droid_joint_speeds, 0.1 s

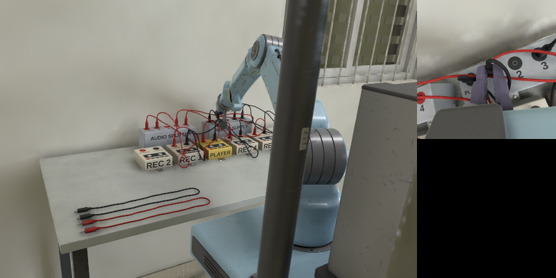R joints 25 61 11 69 10 0 -22, 818 -245 126, 77 -16 -62, -21 -98 -1, 9. Torso joints 521. Base. Camera -409 529 519, 81 -48 -33, -50 -87 5

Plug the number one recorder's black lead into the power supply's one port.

[0.01, 0.04, 0.02, 0.00, 0.00, -0.04, 0.00, 1.00, 0.000, 0.000, 0.000, 0.00]
